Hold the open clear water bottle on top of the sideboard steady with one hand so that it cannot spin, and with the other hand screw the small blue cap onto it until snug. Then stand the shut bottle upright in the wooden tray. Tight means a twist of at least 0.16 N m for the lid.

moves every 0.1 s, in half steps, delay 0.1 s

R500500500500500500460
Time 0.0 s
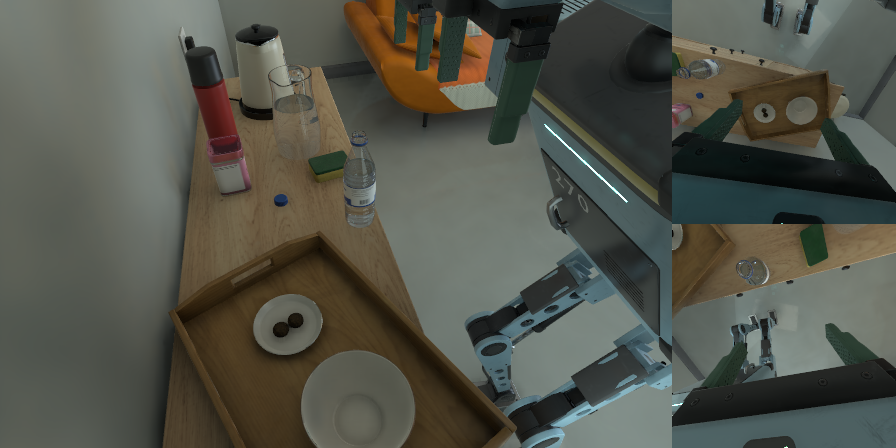C545 R525576426500600500480500598110e565535490 L528552338500600500519500402110e554524271

R489508499500500500460 L497510505504496497500
R471518499500500500460 L494524517511490492500
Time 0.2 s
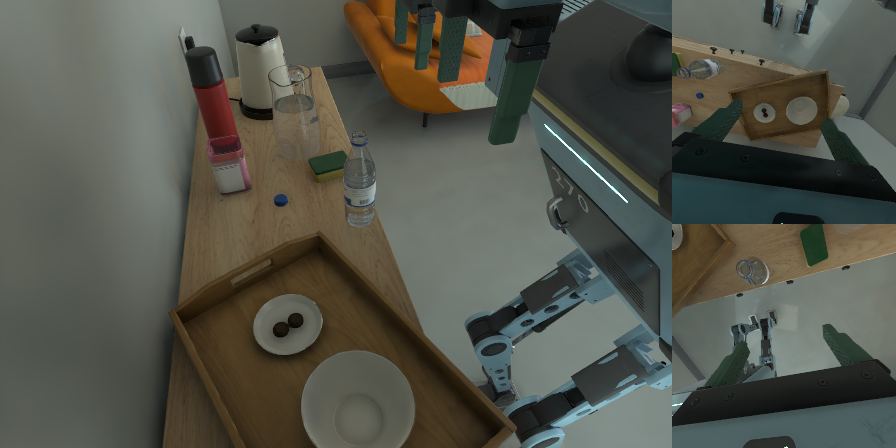C545 R525576426500600500480500598103e565535490 L528552338500600500519500402110e554524271

R454530498500500500467 L489542528516482486500
R441540498500498500500 L485554535520476481500
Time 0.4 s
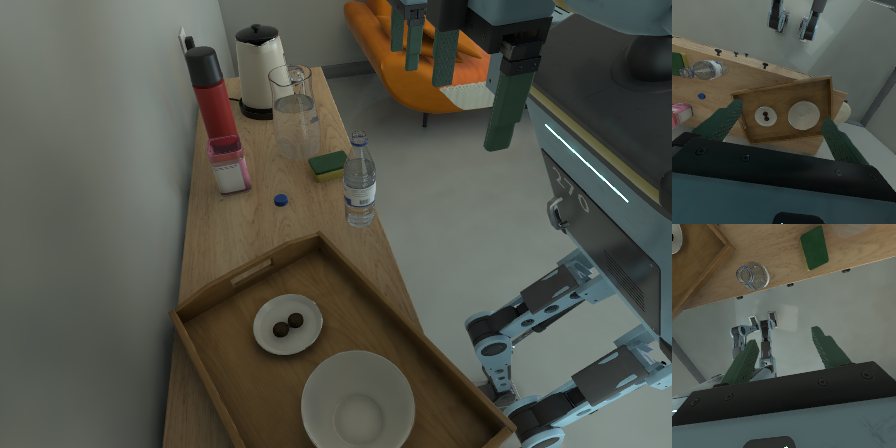C545 R522579426500600500480500598067e564534490 L527555340504600505524504403110e553526270

R428548496 L483566545527472477500
R418554495 L480572550533468474500e455574483
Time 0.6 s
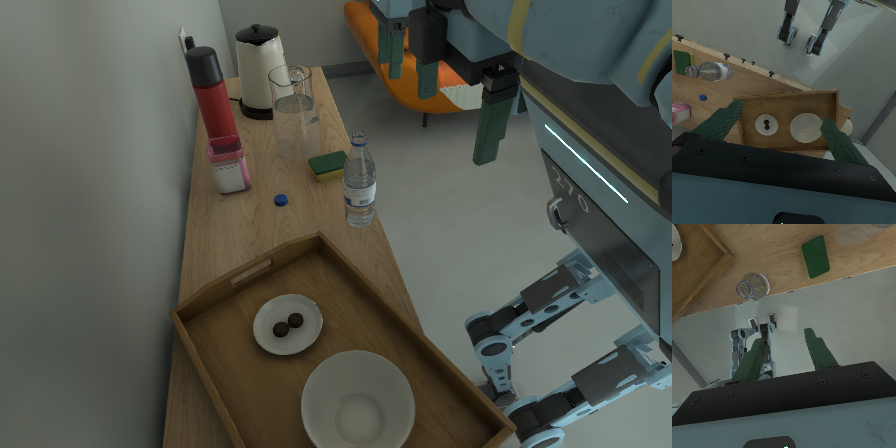C545 R515583425501600500480500598056e560534489 L526562345511598514534510406110e550530270

R409560495 L478578554534464472500e455586478
R404564496 L475580555535464470500e463582480
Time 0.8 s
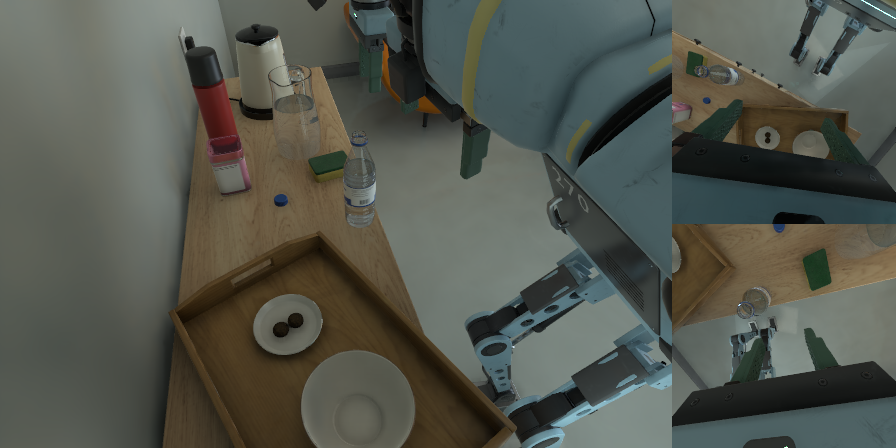C545 R506589425501600500479500598056e555534486 L523570350518594528547517413110e546537268

R406562496499498502500 L475578557536464473500e472576480
R406562496 L475578557536464473500e477580480
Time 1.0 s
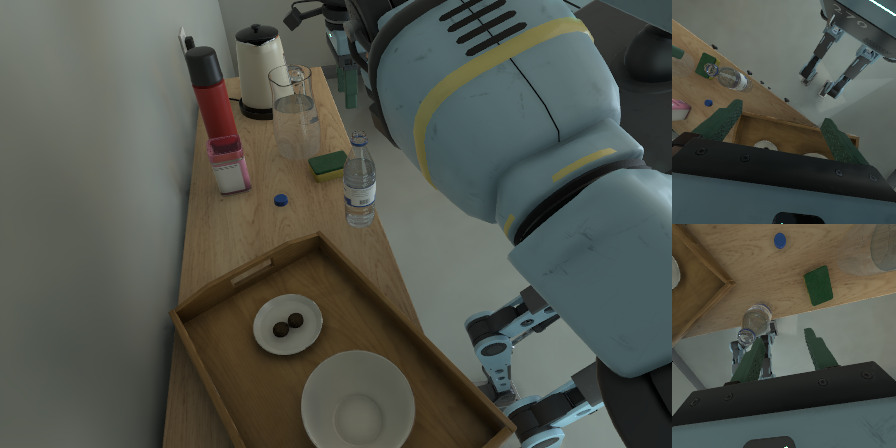C545 R496596425501600500479500598056e549534482 L521578356524588542560521422110e541546266

R404564496 L475578557536464471500e481584480
R404564496 L471576555534464472500
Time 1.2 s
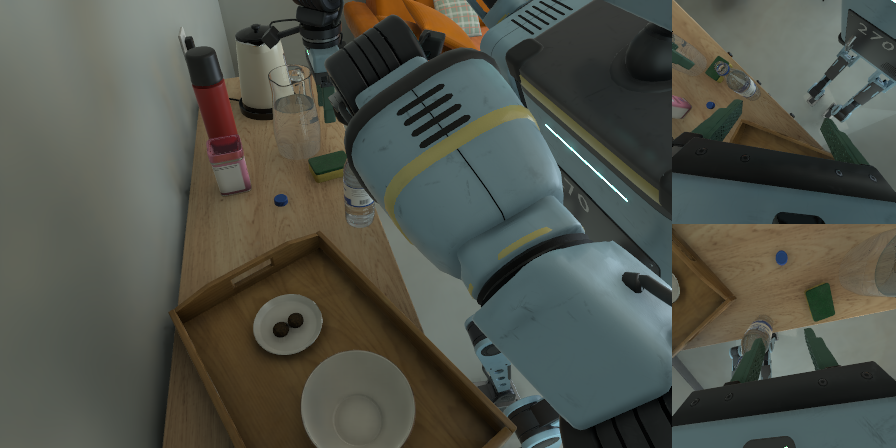C545 R488601424501600500479500598056e542534478 L519585361525581553569523431110e539554264

R407566495499498502500 L470576557534462472500
R413570495e435544464 L469576554536464473500
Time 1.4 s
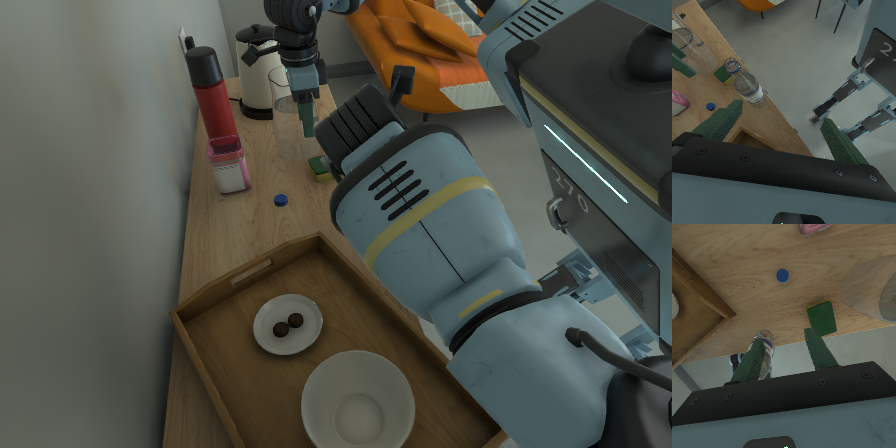C545 R475610424501600500478500598056e534536473 L515595368525568569582522448110e537563263

R428576496e442552472 L471572550535466475500
R444578497499498502500e452560483 L473568547532466476500
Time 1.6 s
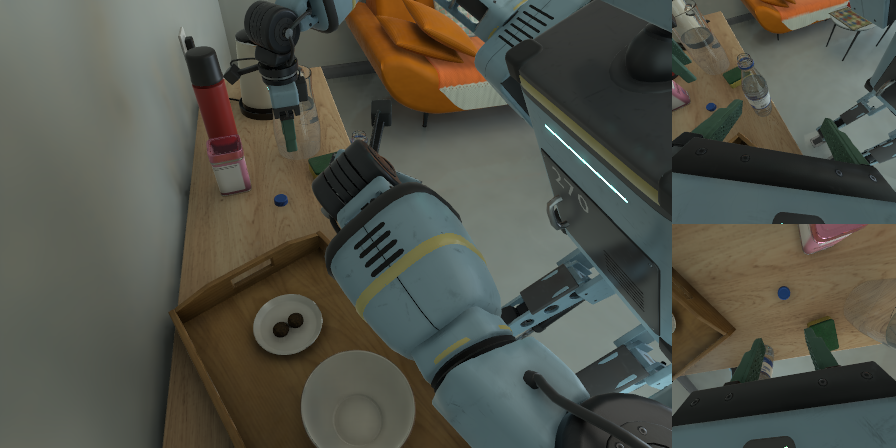C545 R467618423501600500478500597056e527541469 L512603374522556580591519462110e535573262

R461576499e463556489 L474562543528470478500
R473570500e471548490 L475554537526474479500
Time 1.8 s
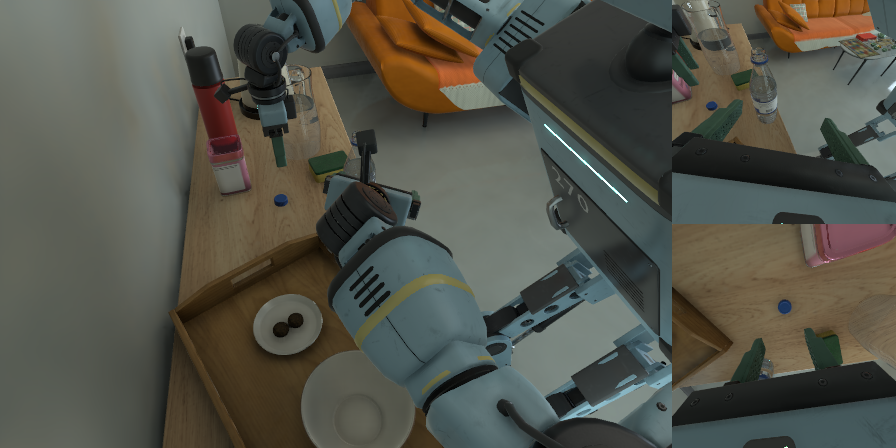C545 R462625423501600500477500597056e522547466 L509608378518547586595515472110e535583262

R483564498 L478546532522476482500
R490556497 L482540527519480485500
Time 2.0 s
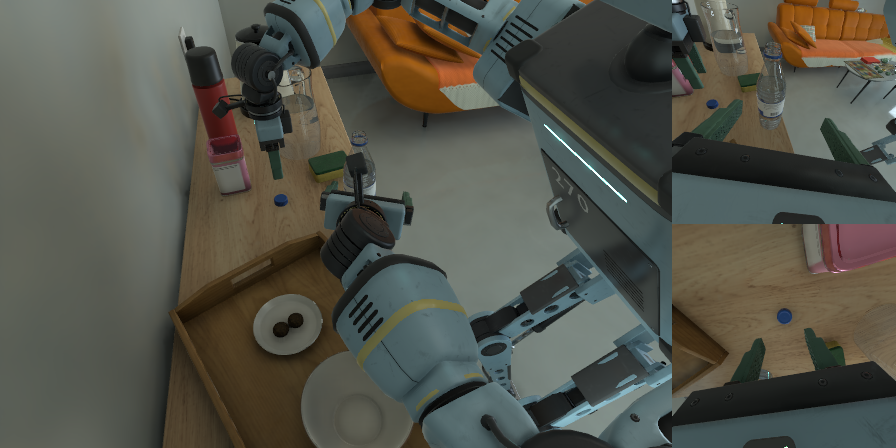C545 R459634423501600500477500597056e519552465 L506616383511536593599508485110e535592263

R496546500 L487532522514484489500
R497536501 L489526517511486492500
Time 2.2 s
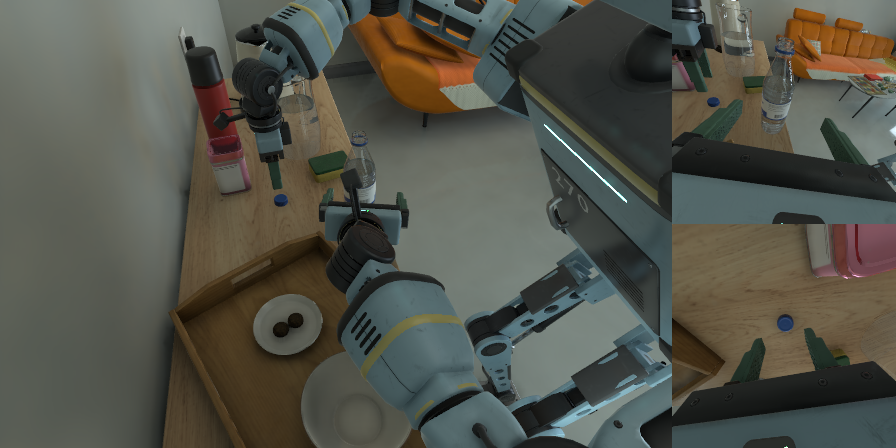C545 R458640423501600500477500597056e517555464 L504620386506529595600503492110e536598264

R500522500 L493516510507492495500
R500510500 L496508505504496497500
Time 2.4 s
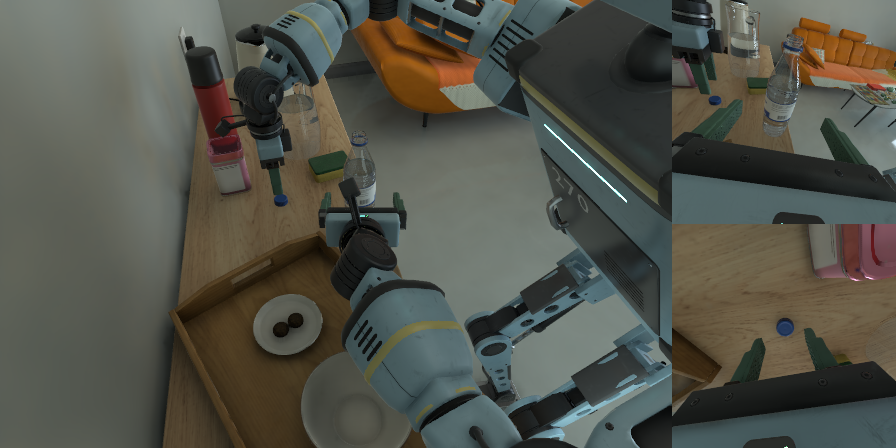C545 R458644423500600500477500597056e516557464 L503622387503526597600501497110e537603265

R500502500
hold
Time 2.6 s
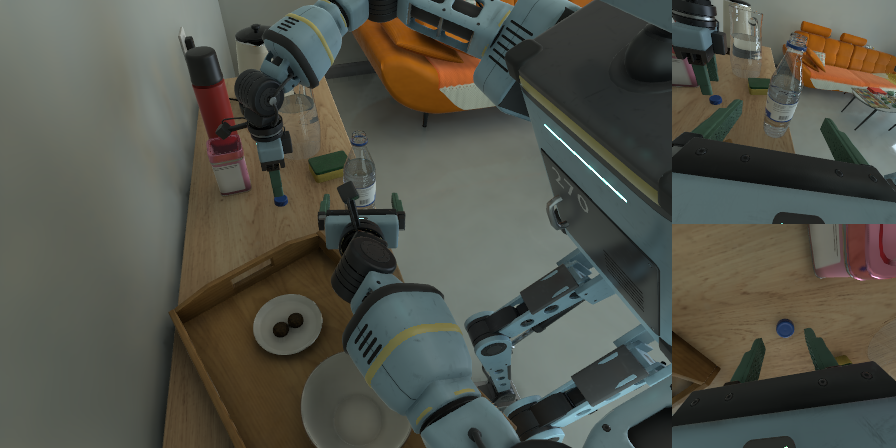C545 R458644423500600500477500597056e516557463 L503622388502525597600500498110e537604266

hold
R500512500 L501502512
R502530501 L502506532
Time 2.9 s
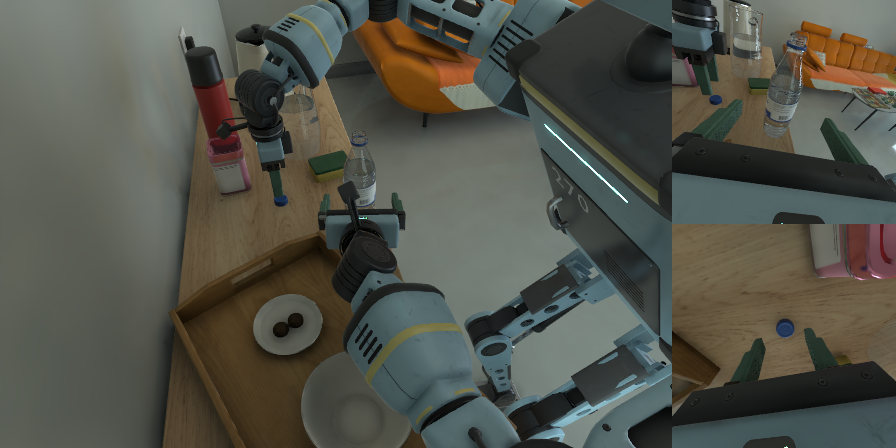C545 R458644423500600500477500597056e516558463 L503622388502525597600500498110e537604266

R503542504e493534505 L500512551
R503542504e494538508 L500514560
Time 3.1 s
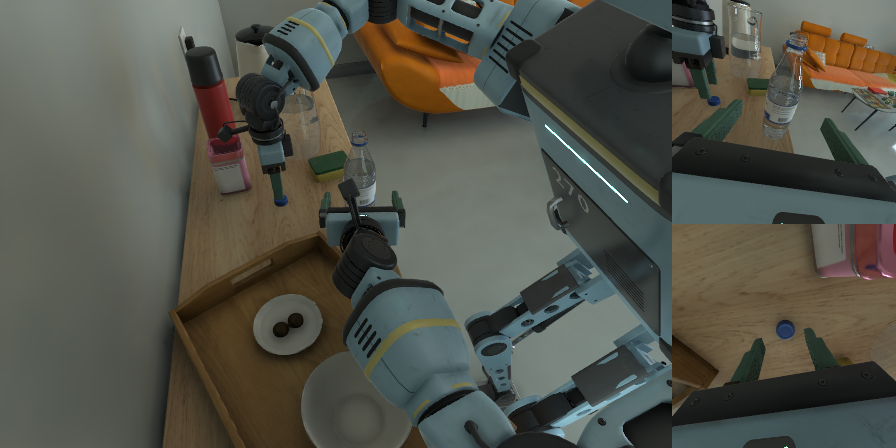C545 R458647423500600500477500597056e515559463 L503623391502525597600500498110e536604268

R501534503 L501514561
R500524500 L501512556
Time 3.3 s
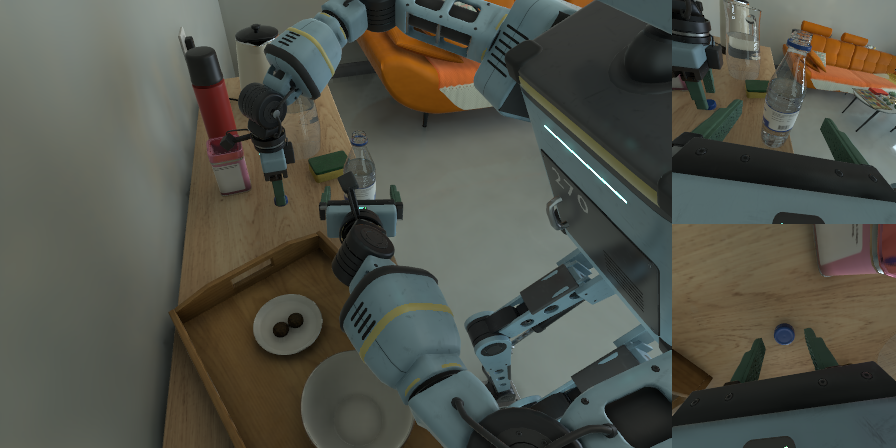C545 R459652423501600500477500597056e515563464 L503625397502525597600500498110e534605274

R500518500 L501512552
R500508500 L500510547500500500500
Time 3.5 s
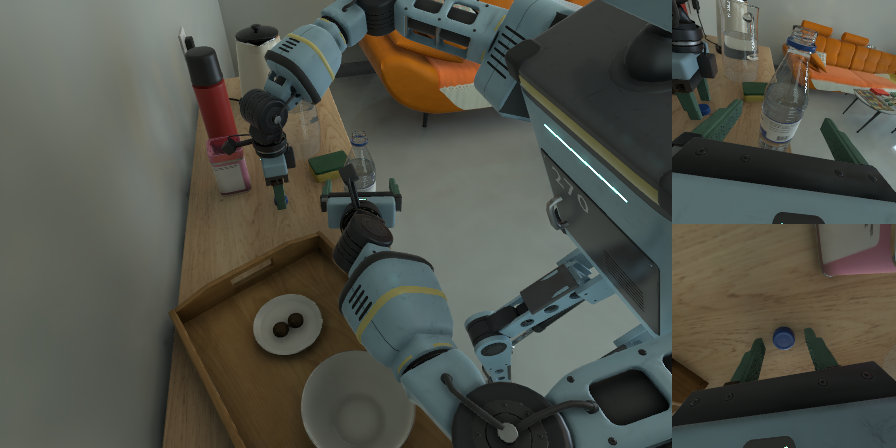C545 R459654423500600500477500597056e514564464 L503626402502525597600500498110e533606280

L499510538
L501508530
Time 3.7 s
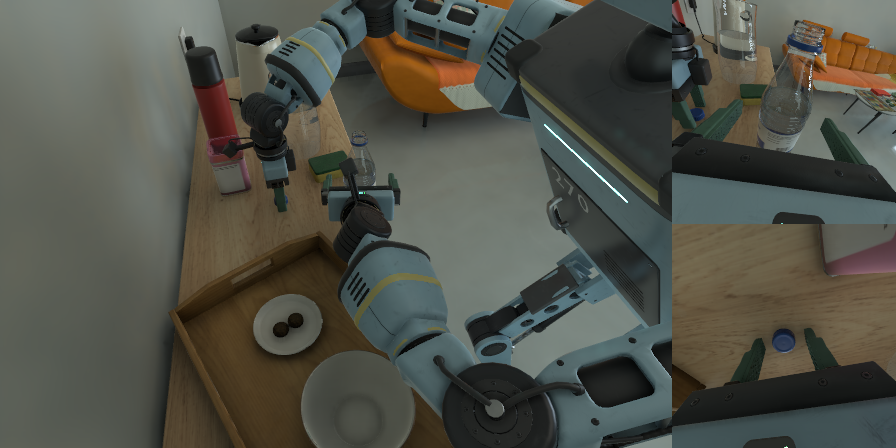C545 R459656423500600500477500597056e514565464 L503627409502525597600500498110e532607284

L502504519e496496518
Le496494507
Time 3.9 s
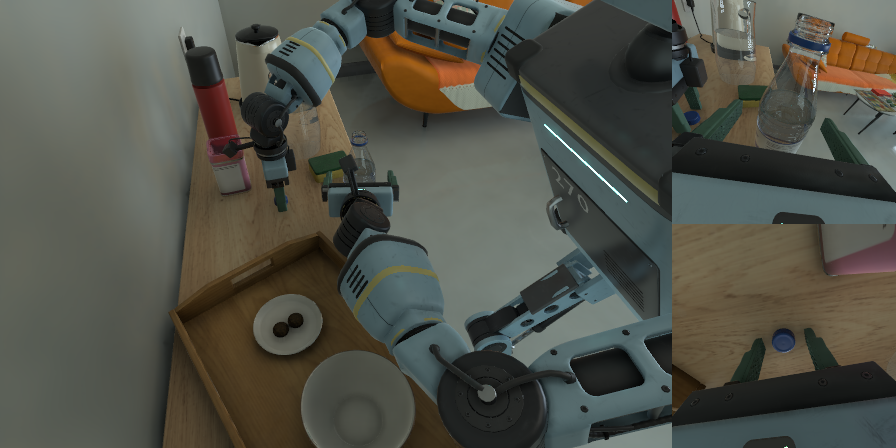C545 R459656423500600500477500597056e514565464 L503628411502525597600500498110e532607288

hold
L500500500
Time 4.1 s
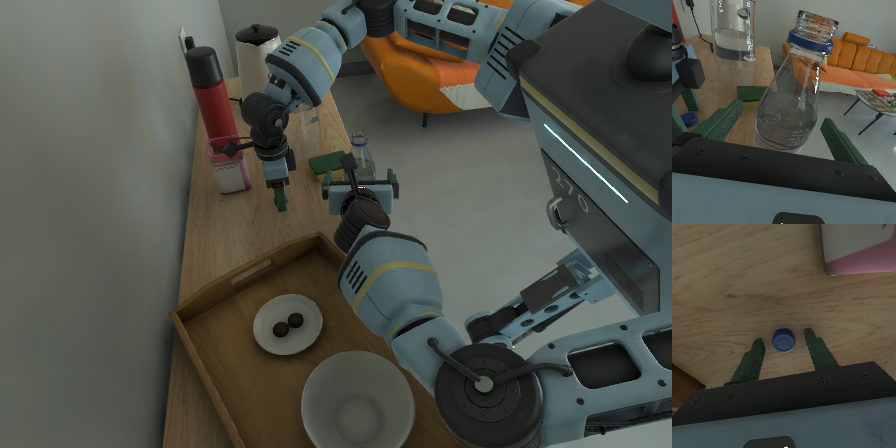C545 R459656423500600500477500597056e514565464 L503628413502525597600500498110e531607289

R500500500500500500460 L500500500500500500460
R500500500500500500460 L500500500500500500460
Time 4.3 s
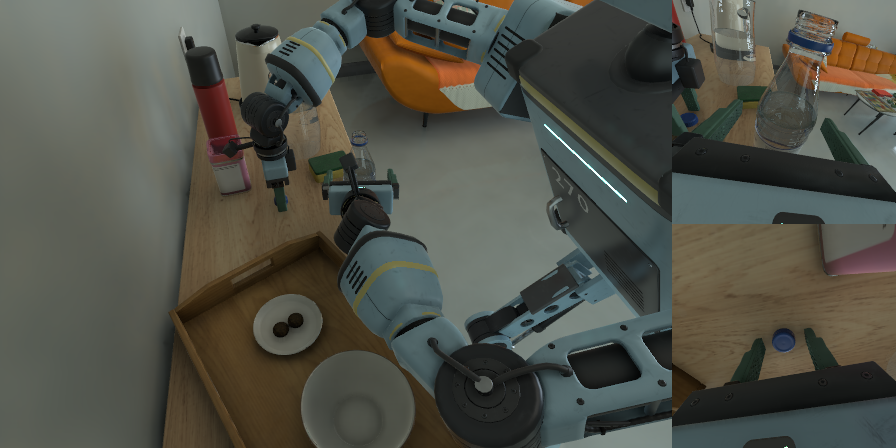C545 R459656423500600500477500597056e514565464 L503628413502525597600500498110e531607289

R500500500500500500460 L500500500500500500460
R500500500500500500467 L500500500500500500460
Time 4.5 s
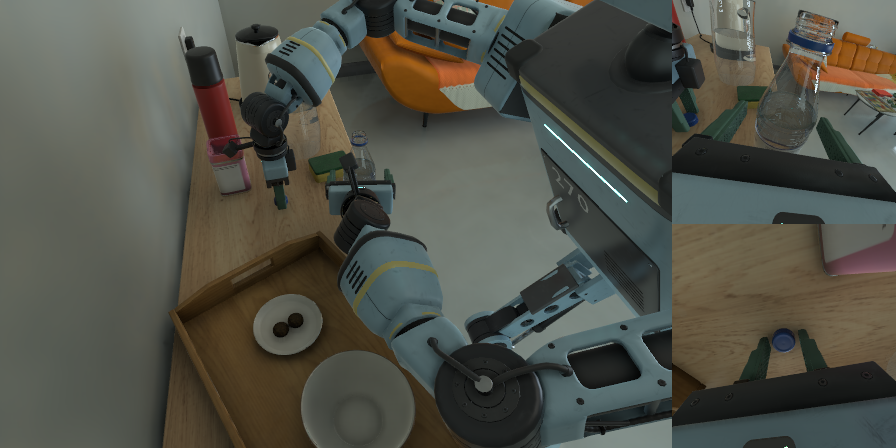C545 R459656423500600500477500597033e514565464 L503628413502525597600500498090e531607289

L500500500500500500460
L500500500500502500460
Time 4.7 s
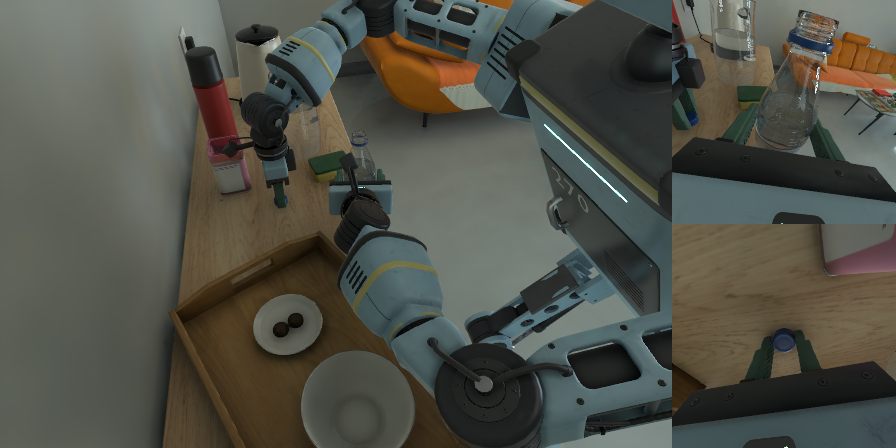C545 R459656423500600500477500597030e514565464 L503628413502525597600500498062e531607289

L502500501500502500490
R500486500500498500500 L500500500500500500490
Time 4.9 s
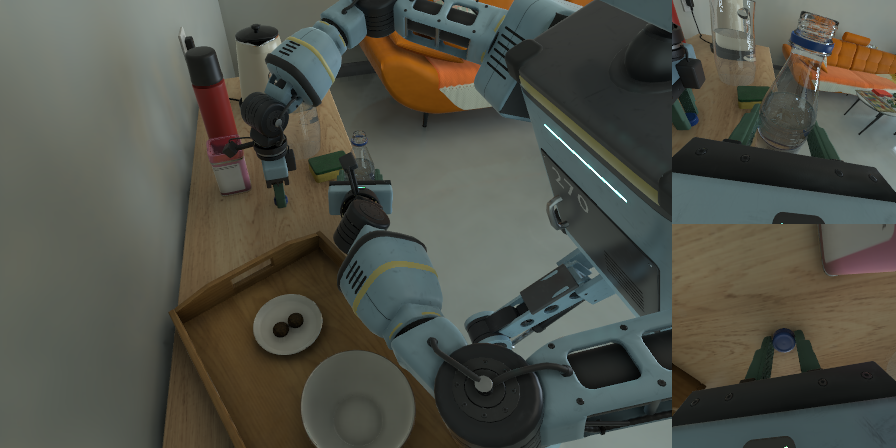C545 R459656423500600500477500597030e514565464 L503628413503525597600500497059e531607289

R503462499500494500500 L500500500500500500490
R505438498500488500500
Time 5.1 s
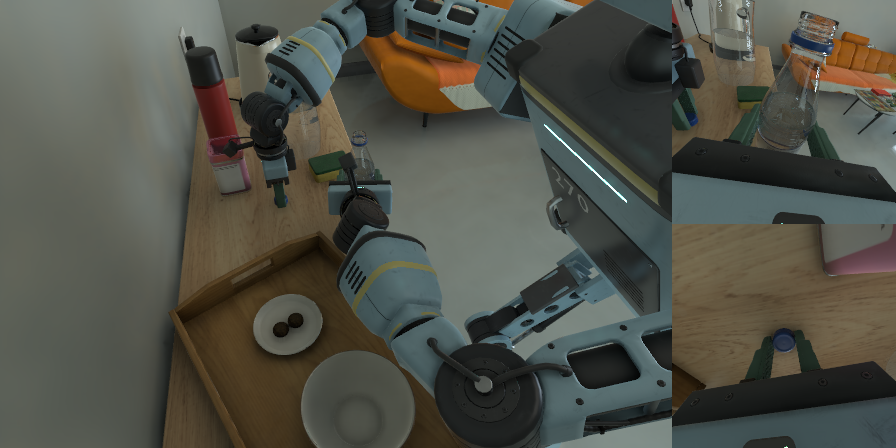C545 R459655424500600500476500597030e514564464 L503628413503525597600500497059e531607289

R508422497500484500500
R516412494500484500500
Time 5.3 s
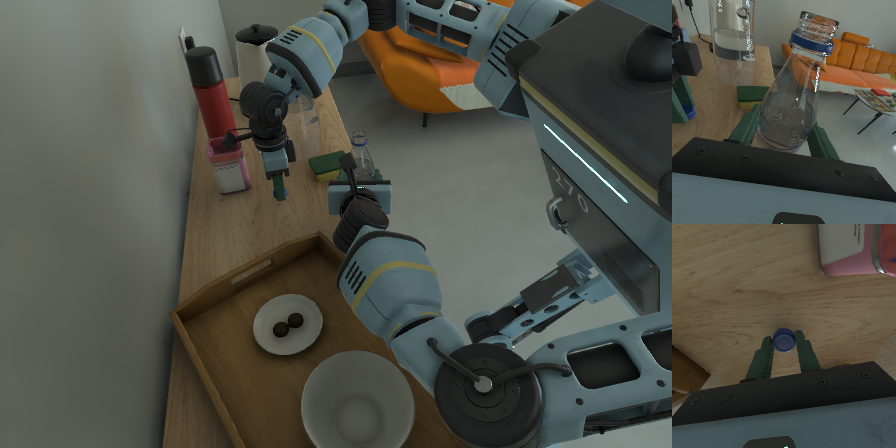C545 R459650423500600500474500596030e516561465 L503628413503525597600500497059e531607289

R524406492500482500500
R532406489501482498500
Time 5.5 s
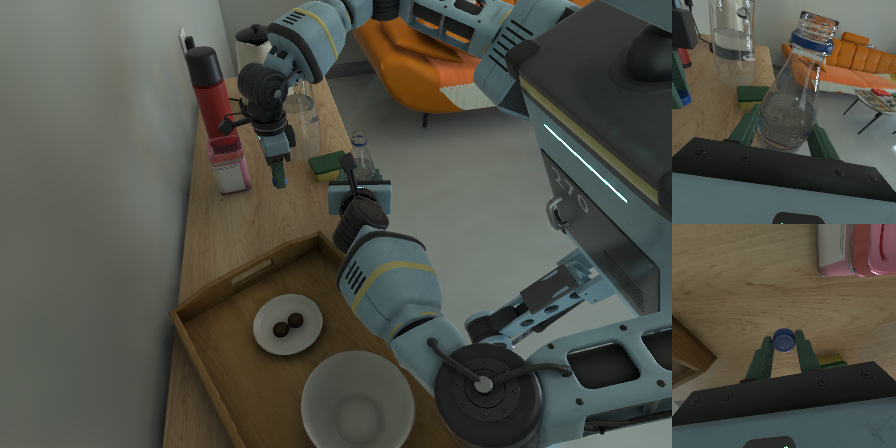C545 R460639423500600499466500594030e518557467 L503628413503525597600500497059e531607289

R538406485501482498500e529466519
R544406483500482500500
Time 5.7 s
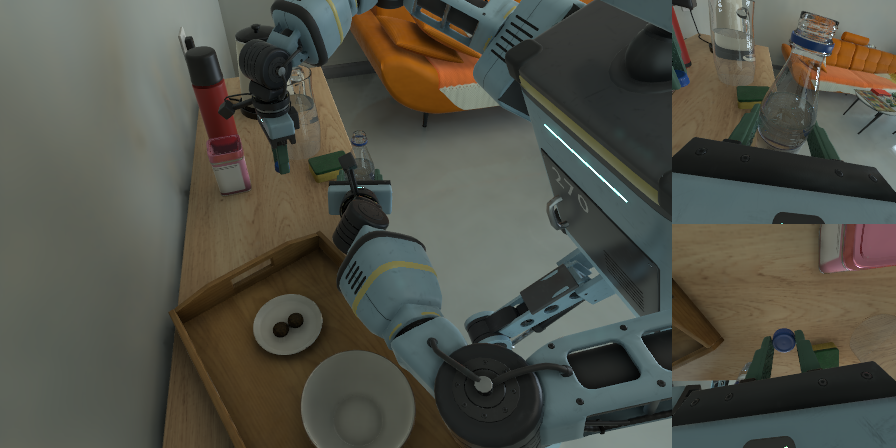C545 R464628422500600500460500592030e521552469 L503628413503525597600500497059e531607289

R545410484500482500500
R551414483501482498500
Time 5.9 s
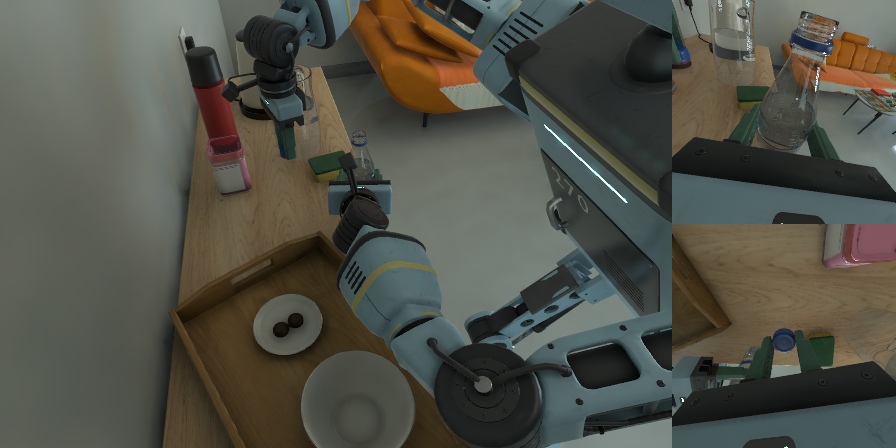C545 R468618420499600500454500589030e525549471 L503628413503525597600500497059e531607289

R559420480501482498500
R567434477501484498500
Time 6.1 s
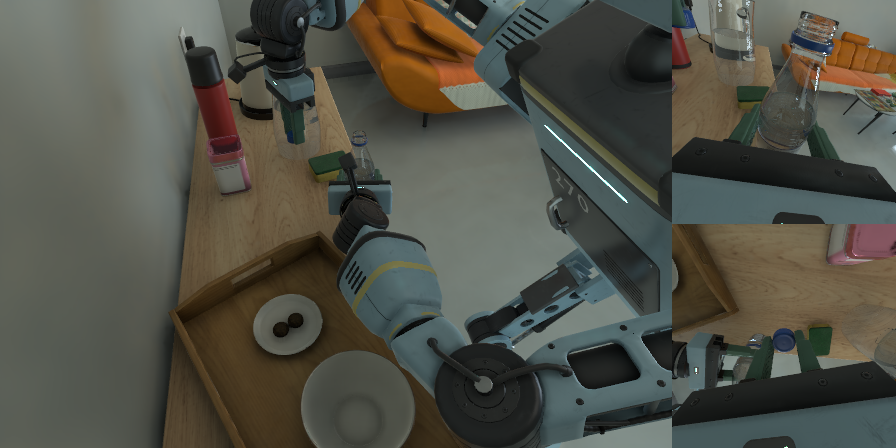C545 R474609418500600500448500585030e528545473 L503628413503525597600500497059e531607289

R573452473501484498500
R575470474501482498500
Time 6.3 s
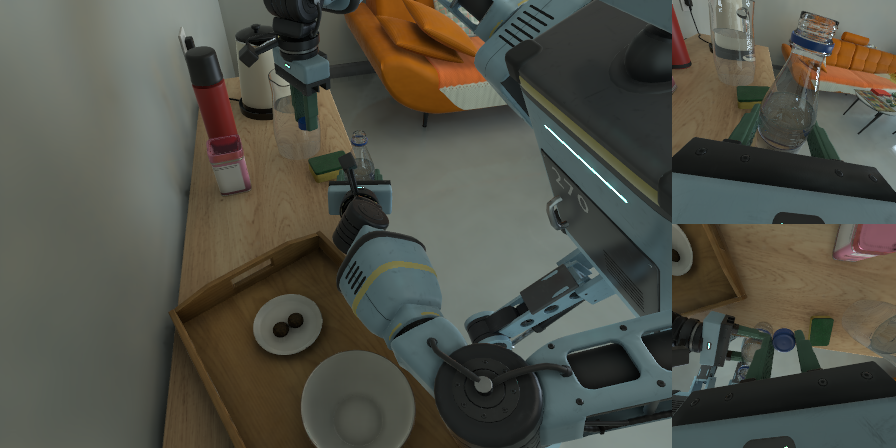C545 R480601416500600500443500582030e531542474 L503628413503525597600500497059e531607289

R570486476500482500500
R562498479498484499500
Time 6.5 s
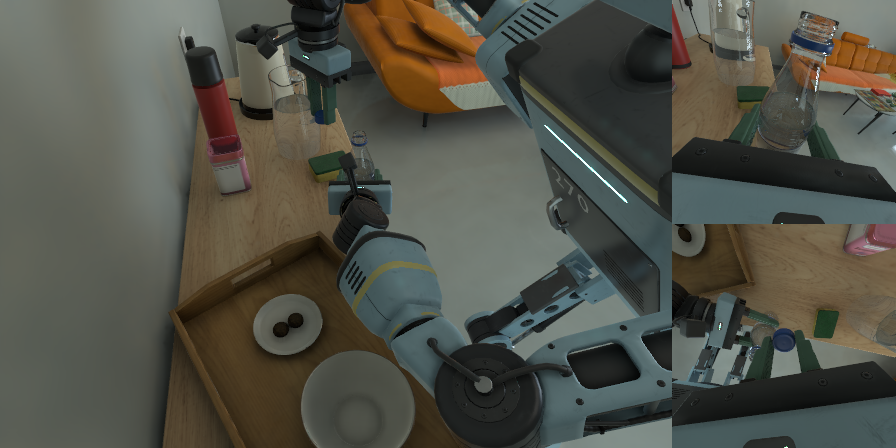C545 R489597413500600500437500578030e534540475 L503628413503525597600500497059e531607289

R553506479499488497500e505504509
R542508483
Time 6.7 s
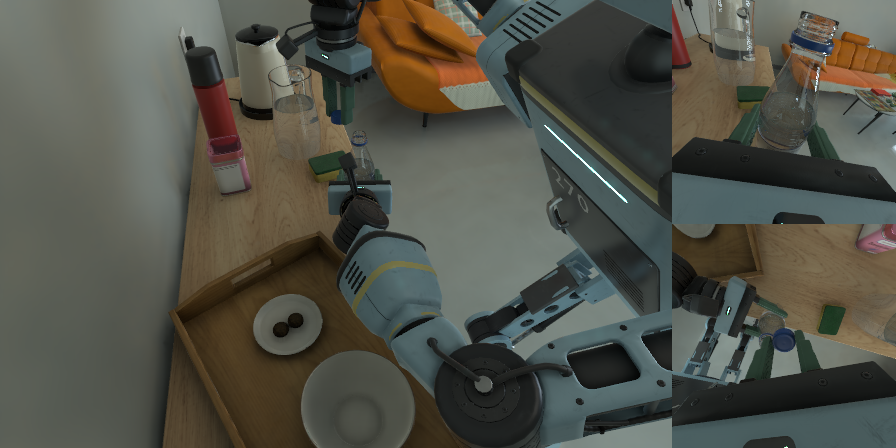C545 R496597411499600500432500574030e536539477 L503628413503525597600500497059e531607289

R533510487500498500500
R521506493
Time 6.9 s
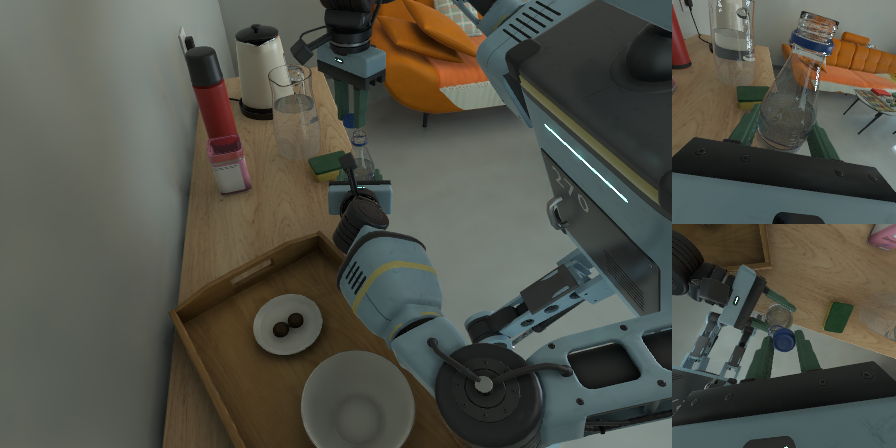C545 R500598409500600500431500572030e536540477 L503628413503525597600500497059e531607289

R510502498
hold
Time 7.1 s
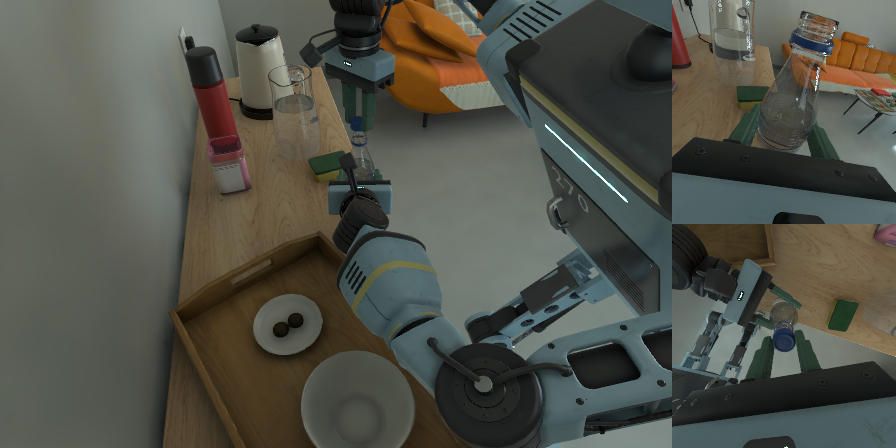C545 R503599408500600500430500572030e536539477 L503628413503525597600500497059e531607289

hold
R498508499
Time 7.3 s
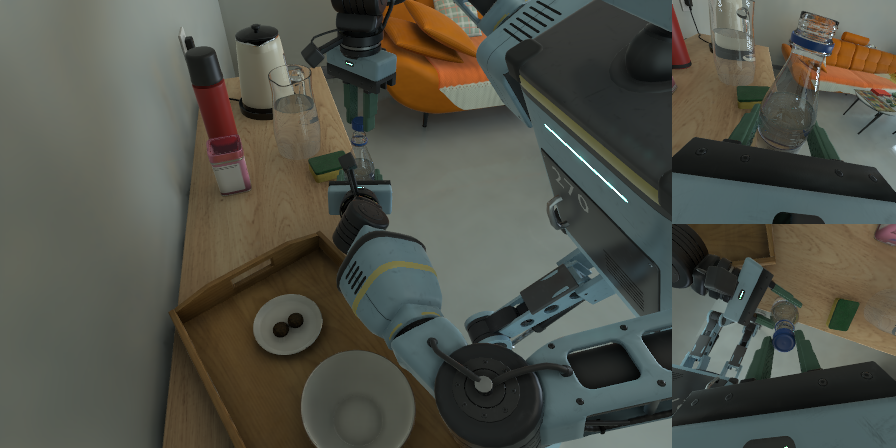C545 R503599408500600500430500572030e536539478 L503628413503525597600500497059e531607289

R496514498501500498500
R496516500
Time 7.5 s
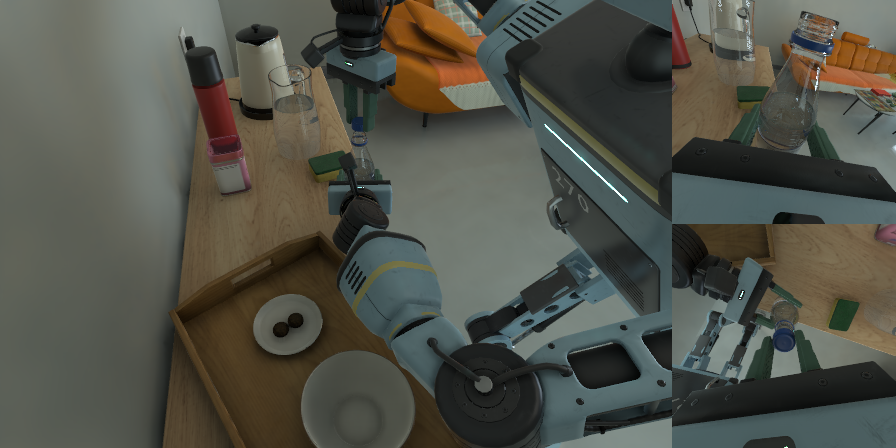C545 R503599408500600500430500572030e536540477 L503628413503525597600500497059e531607289

R497516501
R500514500
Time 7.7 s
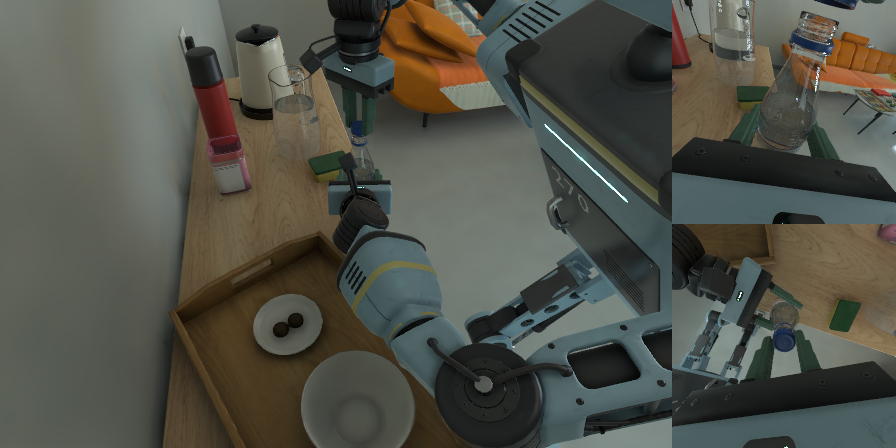C545 R503601408501600500430500572030e535540477 L503628413503525597600500497059e531607289

R500512500
R500512500
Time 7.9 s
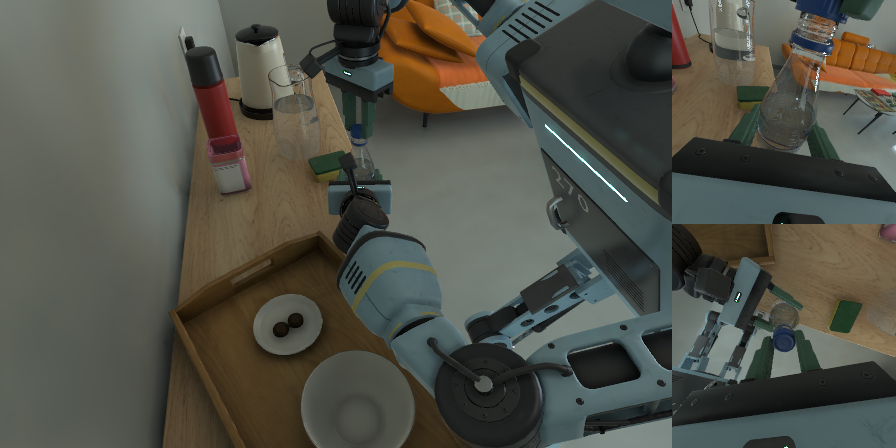C545 R503603408501600500430500572030e535540477 L503628413503525597600500497059e531607289

R500510500
hold
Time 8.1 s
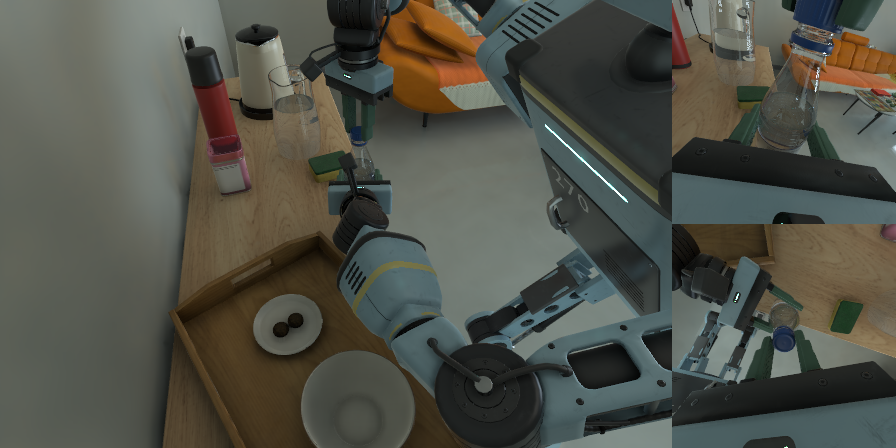C545 R503603408501600500430500572030e535541477 L503628413503525597600500497059e531607289

hold
R500506500500524500500
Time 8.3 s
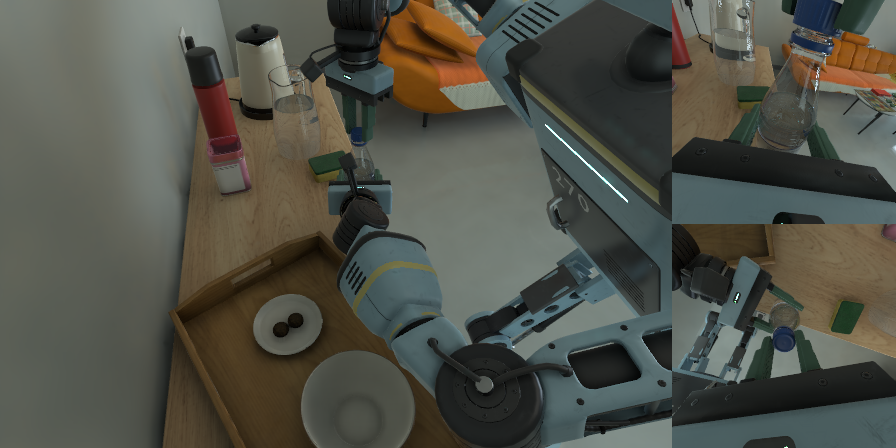C545 R503604407501600500430501572030e535541477 L503628413503525597600500497059e531607289

R500506500500554500500
R500506500500578500500
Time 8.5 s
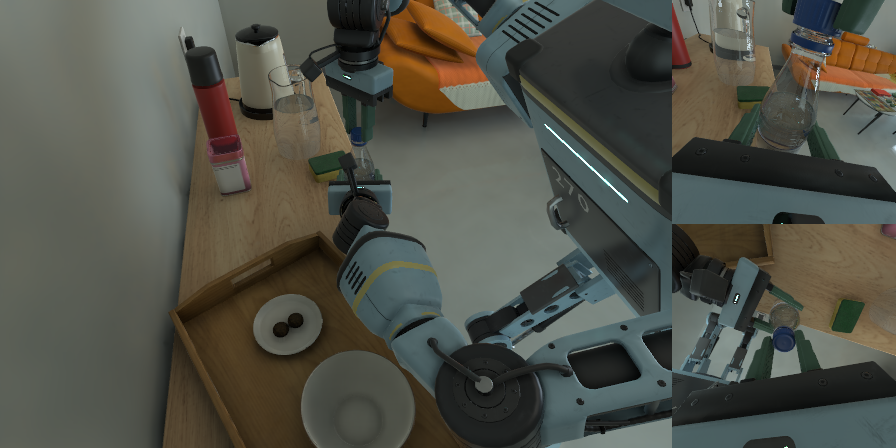C545 R503604408501600500435501576030e535541477 L503628413503525597600500497059e531607289

R500506500500596500500
R500506500500602500500
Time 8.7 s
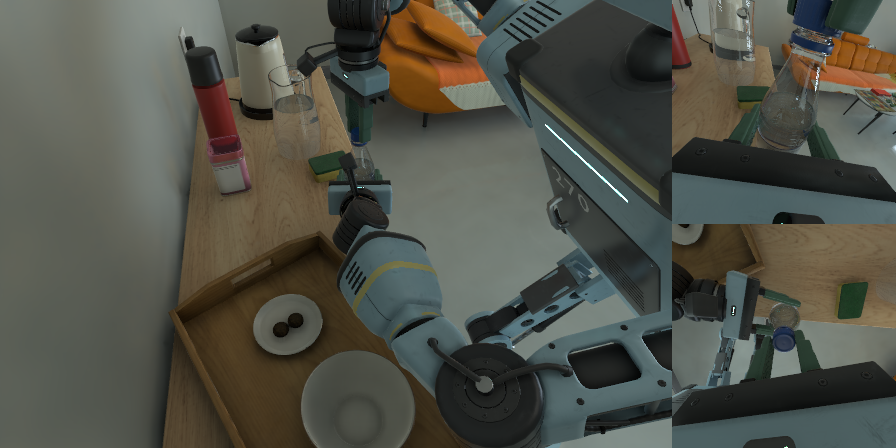C545 R503604408501600500458501591030e536539477 L503628413503525597600500497059e531607289

R500506500500604500500e507484495
R500506500500604500500
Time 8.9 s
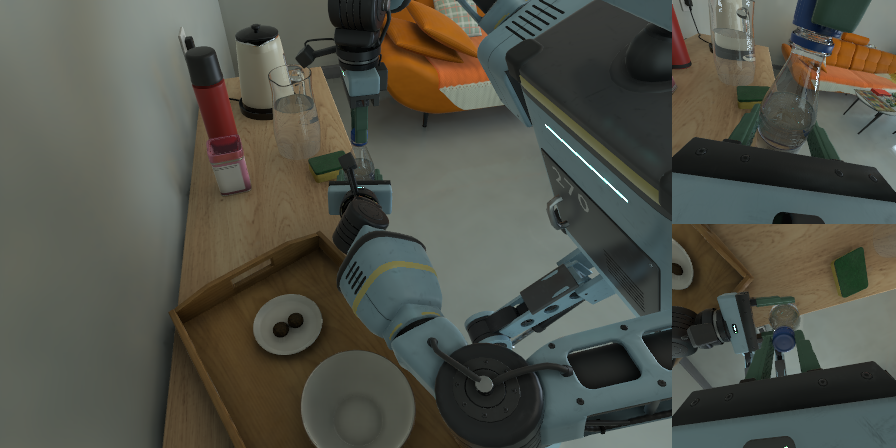C545 R503604408500600500495500600030e537536476 L503628413503525597600500497059e531607289

R499506502500606500500
R500506500498606499500
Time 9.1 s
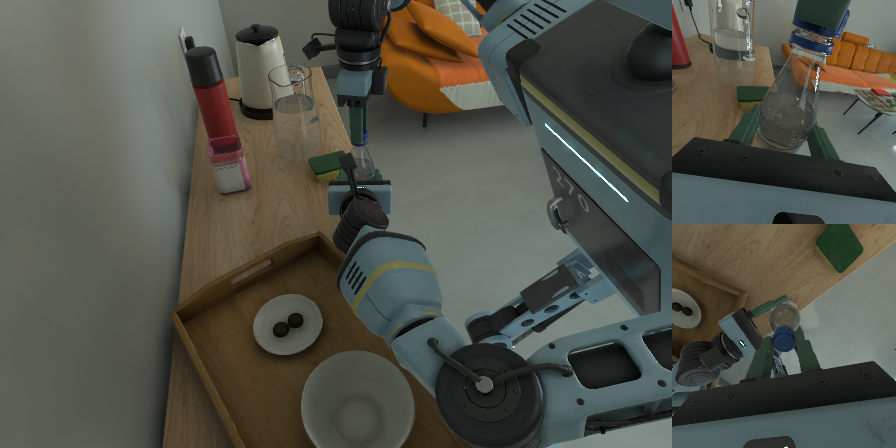C545 R503604408500600500533500595030e538535475 L503628413503525597600500497059e531607289

R500504500498604499500
R500504500500604500500
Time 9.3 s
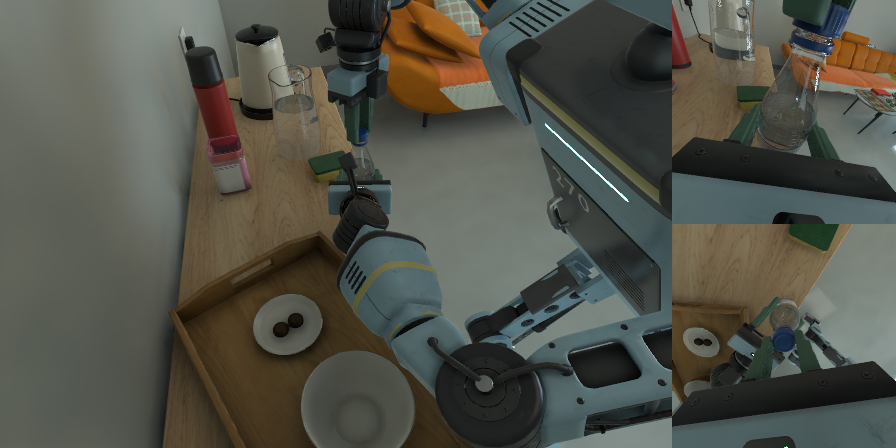C545 R503604408500600499566501575030e539532474 L503628413503525597600500497059e531607289

R500504500498606499500
R500504500498606499500
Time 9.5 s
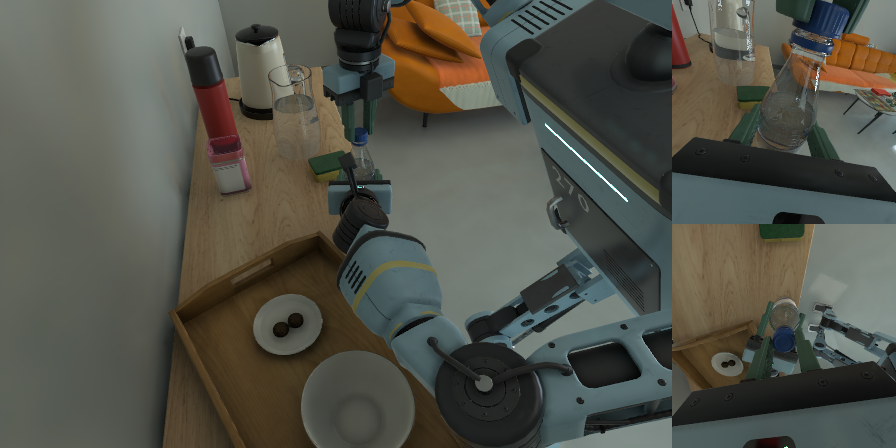C545 R503604408500600500584500554030e541529472 L503628413503525597600500497059e531607289

R500504500498606499500e507486490
R500504500500606500500e503494495
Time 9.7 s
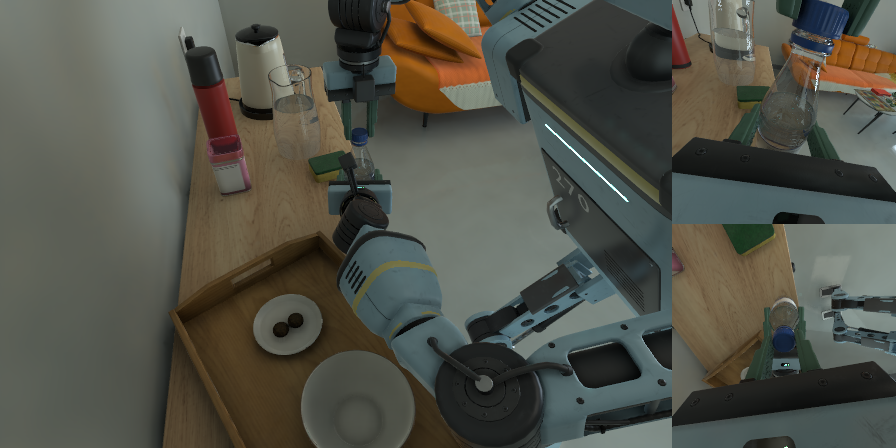C545 R503604408500600500600500509030e543525470 L503628413503525597600500497059e531607289

R499504502500604500500e498502499
R500504500498604499500e500500500
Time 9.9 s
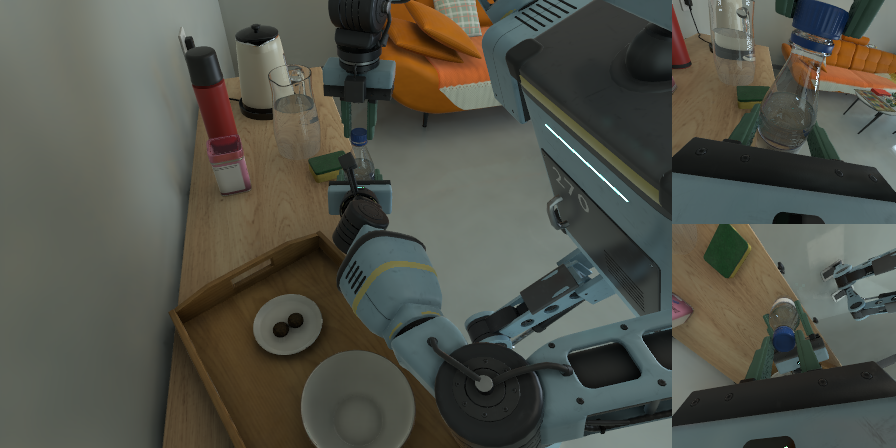C545 R503604408500600500595500470030e543525469 L503628413503525597600500497059e531607289

R500504500498604499500e499502502
R500504500500604500500e496508505
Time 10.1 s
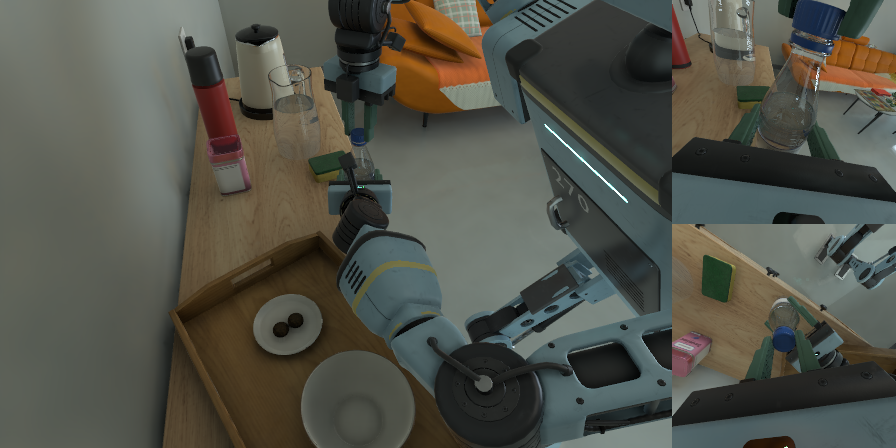C545 R503604408500600500583500444030e543525469 L503628413503525597600500497059e531607289

R500504500500604500500e496504503
R500504500497604501500e499502502
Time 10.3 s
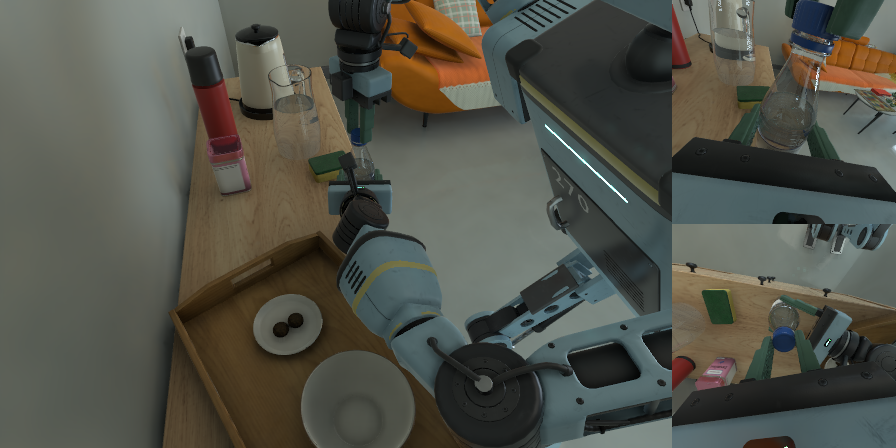C545 R503604408500600500556501417030e542525469 L503628413503525597600500497059e531607289

R500504500497606501500e499502502
R500504500498606499500e496504503
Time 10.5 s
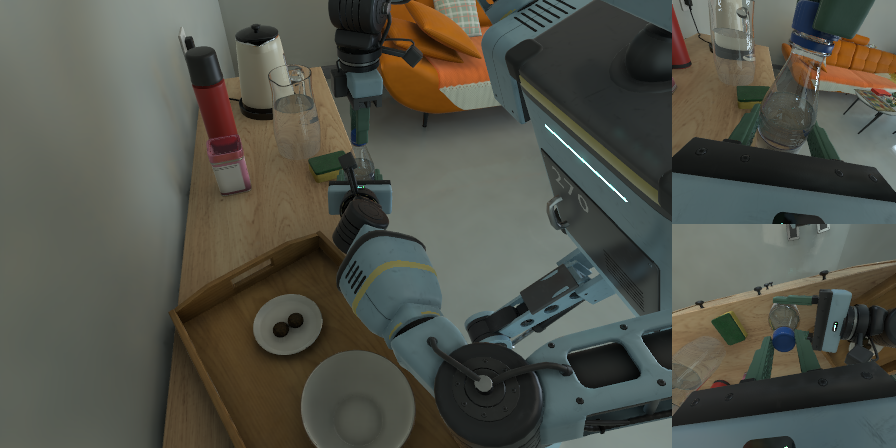C545 R503604408500600501512501401030e542525469 L503628413503525597600500497059e531607289

R498504499498602499500e493510505
R498504499500586500500e489520513
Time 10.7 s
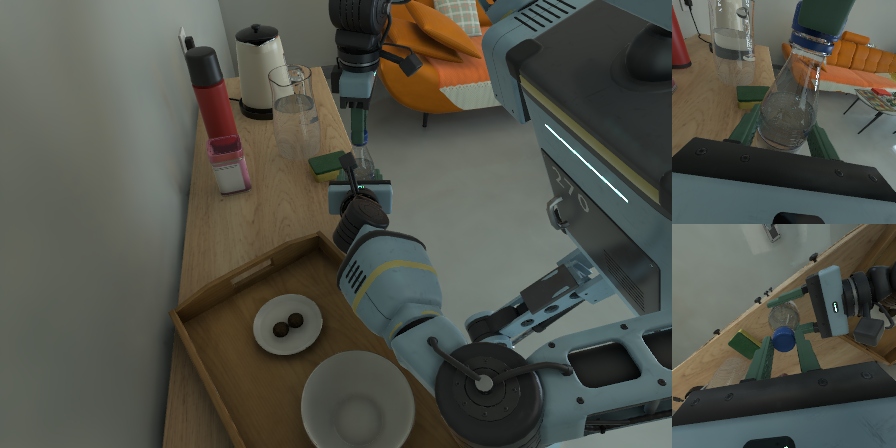C545 R503605408500600501483501402030e542525469 L503628413503525597600500497059e531607289

R500504500499568502500
R500504500497552501500
